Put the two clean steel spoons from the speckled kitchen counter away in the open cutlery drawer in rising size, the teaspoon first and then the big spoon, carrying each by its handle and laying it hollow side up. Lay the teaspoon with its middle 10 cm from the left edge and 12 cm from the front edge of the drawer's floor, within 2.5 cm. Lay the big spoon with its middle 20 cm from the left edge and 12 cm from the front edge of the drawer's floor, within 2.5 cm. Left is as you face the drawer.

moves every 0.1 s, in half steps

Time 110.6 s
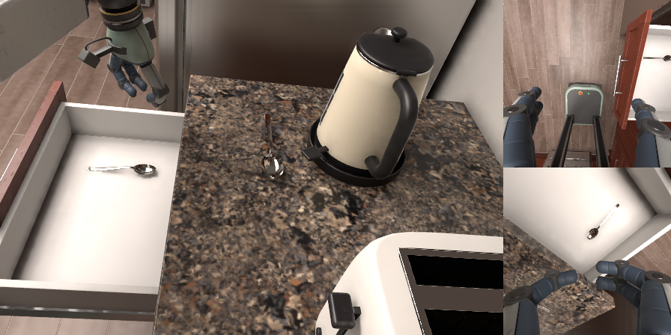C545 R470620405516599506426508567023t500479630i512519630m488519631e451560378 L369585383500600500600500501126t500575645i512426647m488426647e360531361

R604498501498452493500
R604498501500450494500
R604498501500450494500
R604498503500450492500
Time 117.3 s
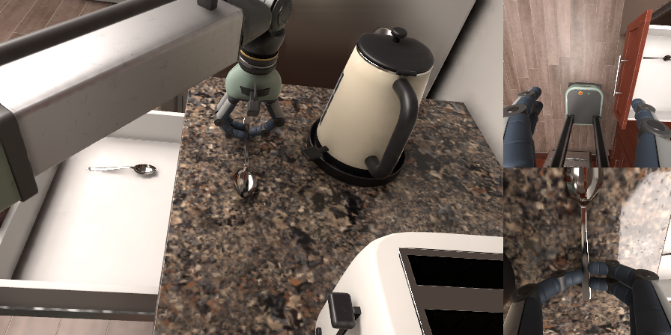C545 R513628396500600500400500497005t500487630i512509630m488509630e498566376 L369585383500600500600500501126t500575645i512426647m488426647e360531361

R500472500
R500472500
R498474499
R498480499
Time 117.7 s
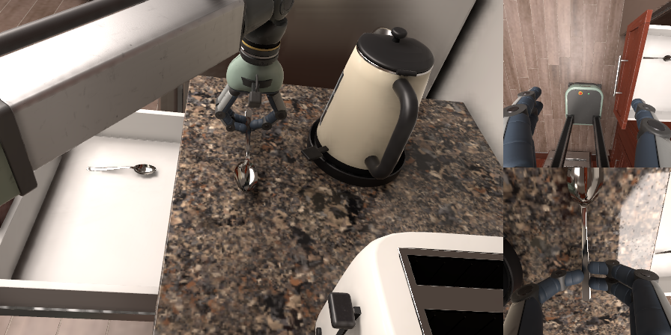C545 R513624396500600500400500497005t500487630i512509630m488509630e498563376 L369585383500600500600500501126t500575645i512426647m488426647e360531361

hold
hold
hold
hold
R481490494497504501500i500497497m500497499
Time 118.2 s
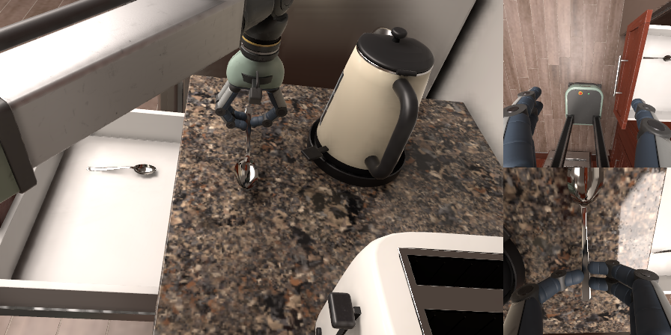C545 R513622396500600500400500497005t500487630i512509630m488509630e498562376 L369585383500600500600500501126t500575645i512426647m488426647e360531361

R460484486497508501500
R438480479497520501500
R424480475497534501500
R418482473497544503500
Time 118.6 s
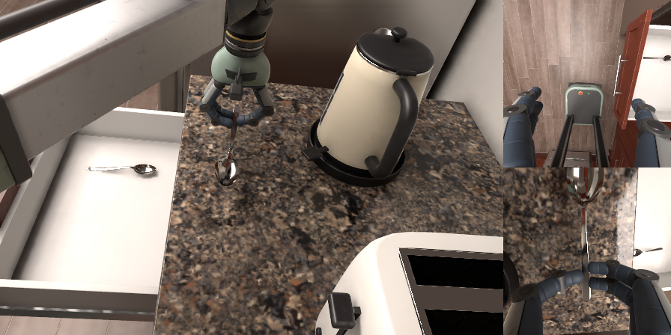C545 R505620393500600499400500507005t500487630i512509630m488509630e491560373 L369585383500600500600500501126t500575645i512426647m488426647e360531361

R418486475497548503500
R420492473497550503500
R420494473497550503500
R420496473497550503500
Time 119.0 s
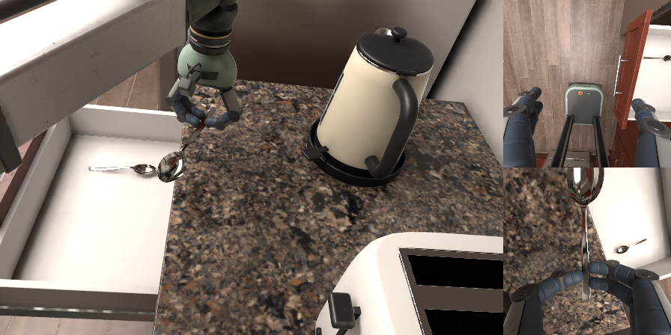C545 R494619389498600498405499530005t500487630i512509630m488509630e480558369 L369585383500600500600500501126t500575645i512426647m488426647e360531361

R420498473497550503500
R420502473495550503500
R422508474494550505500
R426520475496550505500
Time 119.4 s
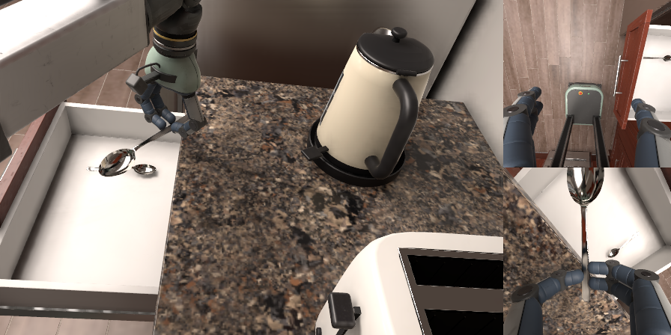C545 R481619385496600497417498556005t500487630i512509630m488509630e469559365 L369585383500600500600500501126t500575645i512426647m488426647e360531361

R430530476496550505500i500496497m500498500
R438544479497550503500
R447556482497550503500
R460566486497550503500
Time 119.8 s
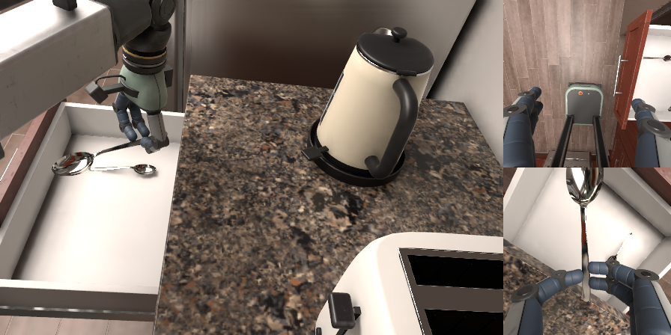C545 R469626381493600497439498579005t500487630i512509630m488509630e461564361 L369585383500600500600500501126t500575645i512426647m488426647e360531361

R470574489497550503500
R481578494497550503500
R489580496497550503500
R494580498497550503500
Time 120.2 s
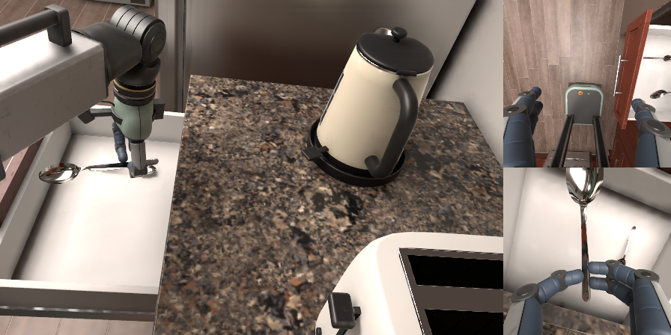C545 R465638380490599498464499593005t500487630i512509630m488509630e459575359 L369585383500600500600500501126t500575645i512426647m488426647e360531361

R499580497497550503500
R498586499497546503500
R498590499497540503500
R498588499497528501500
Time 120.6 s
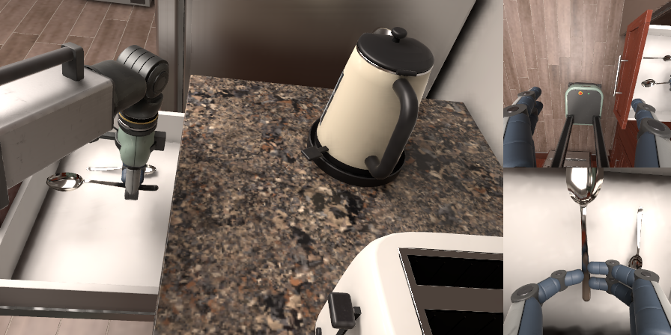C545 R464653380488599499490500599005t500487630i512509630m488509630e460587359 L369585383500600500600500501126t500575645i512426647m488426647e360531361

R499580497i500495496
R501566498500506500500t500506496m500497500
R501552498m500498500
R500536500t500505497i500496497
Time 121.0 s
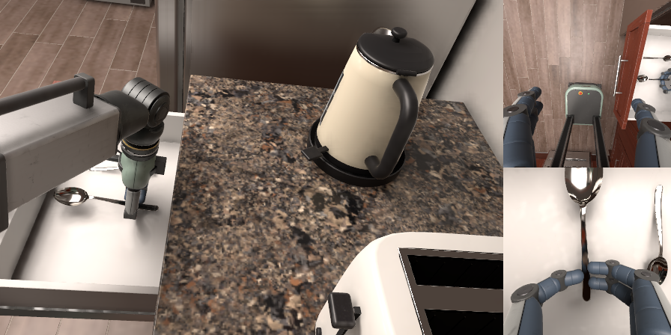C545 R464665379487599499497501600005t500487630i512509630m488509630e461597359 L369585383500600500600500501126t500575645i512426647m488426647e360531361

R498524499
R498512499
hold
Rt500504499m500498501
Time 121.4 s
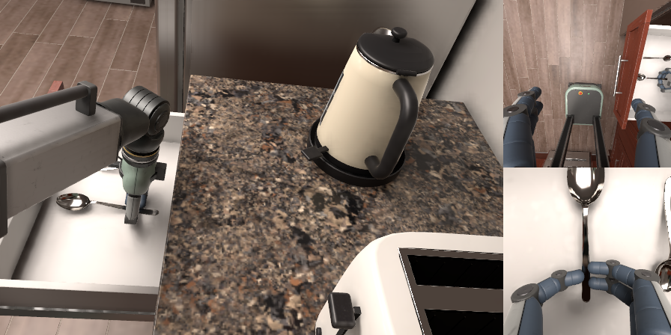C545 R464668379488599499497500600005t500487629i512509630m488509630e461599359 L369585383500600500600500501126t500575645i512426647m488426647e360531361

hold
hold
Rt500502499i500498498m500499500
R498502499t500500499i500499500m500499500
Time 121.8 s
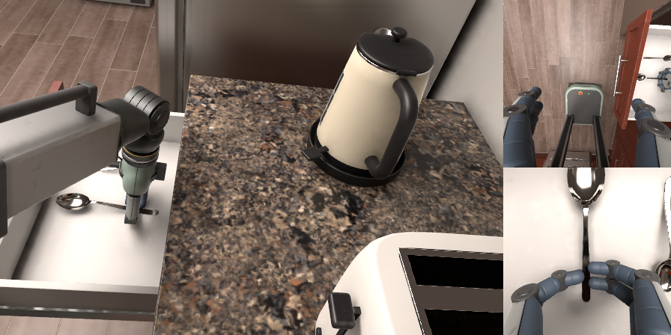C545 R464668379488599499497501600005t500488629i512509630m488509630e461599359 L369585383500600500600500501126t500575645i512426647m488426647e360531361

R498500499t500498500i500502500m500502500
R498496499t500495500i500504500m500505500
R500494500t500489501i500512500m500513500
R500488500t500482500i500520500m500520500
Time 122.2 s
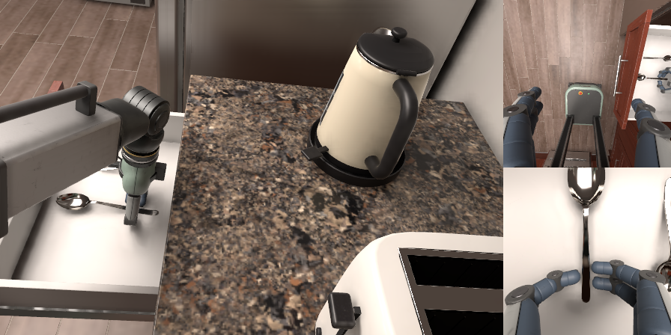C545 R464667379487599499497501600019t500480629i512516630m488517630e461599359 L369585383500600500600500501126t500575645i512426647m488426647e360531361

R500474500t500486500
R500454500t500492500i500510500m500510500
R498428499501500498500
R496406499501500496500i500501501
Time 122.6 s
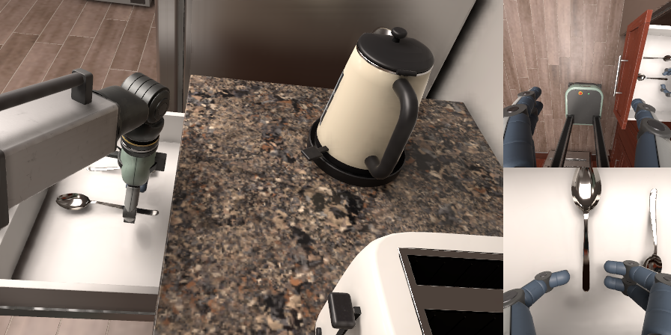C545 R464660379488599499497500600044t500469629i512529630m488530630e461594358 L369585383500600500600500501126t500575645i512426647m488426647e360531361

R492384500500500494500
R485370500500500492500
R479364502501500490500
R470364501499500489500
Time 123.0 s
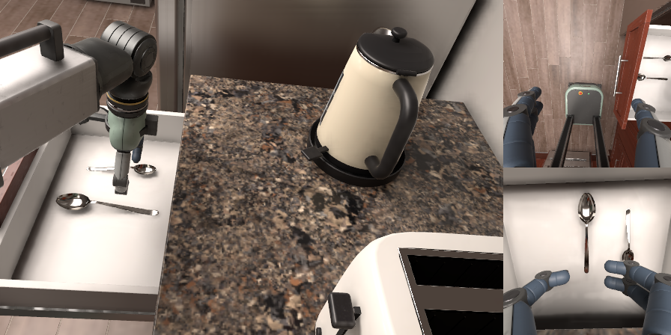C545 R462639380493600500497500600044t500469630i512530631m488530630e457578357 L369585383500600500600500501126t500575645i512426647m488426647e360531361

R468370501499500489500
R466380500499500491500
R469396499500500492500
R473412500500500494500
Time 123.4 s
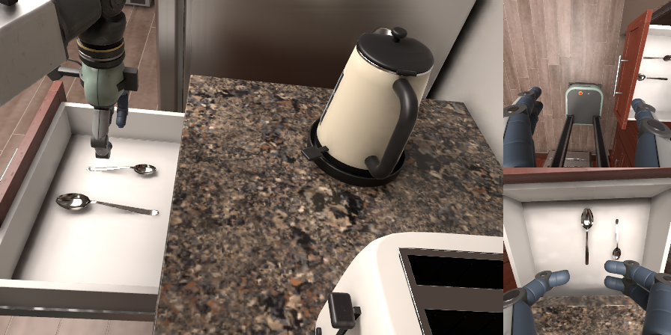C545 R457620379498600500497500600044t500469630i512530631m488530630e450561357 L369585383500600500600500501126t500575645i512426647m488426647e360531361

R477430499
R483444501
R487464500
hold
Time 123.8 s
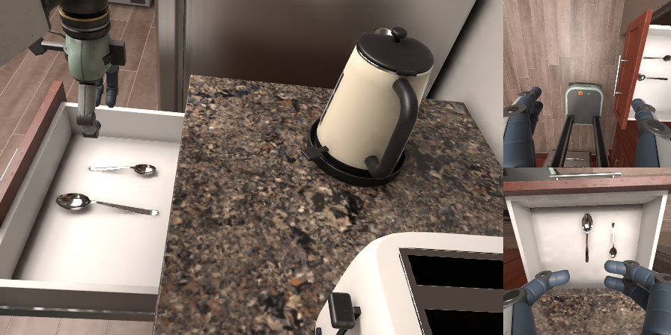C545 R455612379499600499497501600044t500469630i512530631m488530630e446553357 L369585383500600500600500501126t500575645i512426647m488426647e360531361

hold
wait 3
R500498500501500498500
hold
R500500500
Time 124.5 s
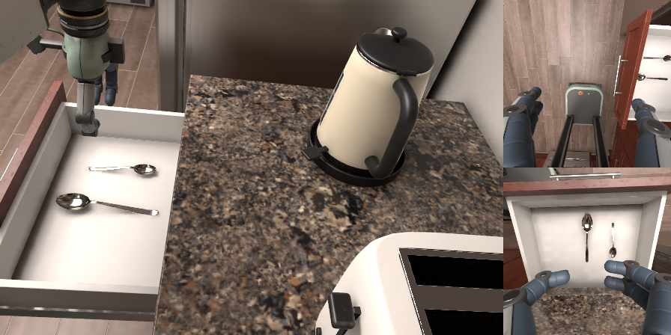C545 R454611380500600500497500600044t500469630i512530631m488530630e446553357 L369585383500600500600500501126t500575645i512426647m488426647e360531361

hold
hold
hold
R500498500
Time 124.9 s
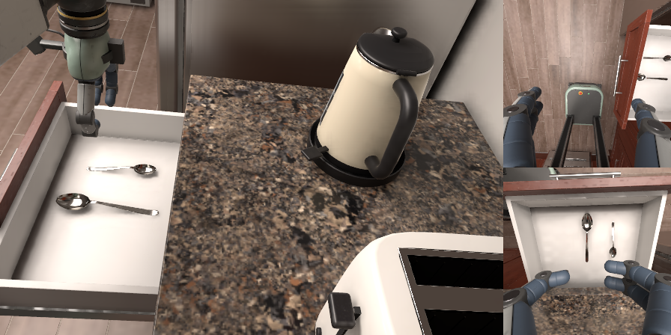C545 R455612380500600500497500600044t500469630i512530631m488530630e446553356 L369585383500600500600500501126t500575645i512426647m488426647e360531361

hold
hold
hold
hold
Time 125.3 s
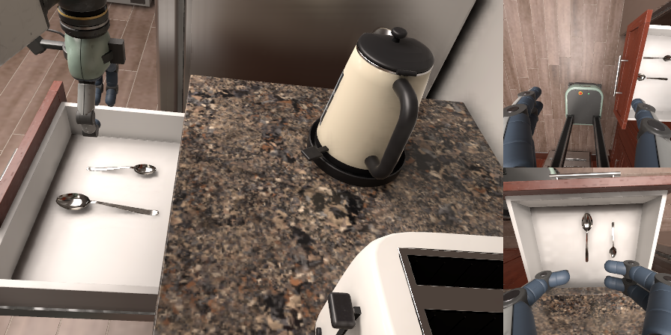C545 R455612380500600500497500600044t500469630i512530631m488530630e446553356 L369585383500600500600500501126t500575645i512426647m488426647e360531361

done
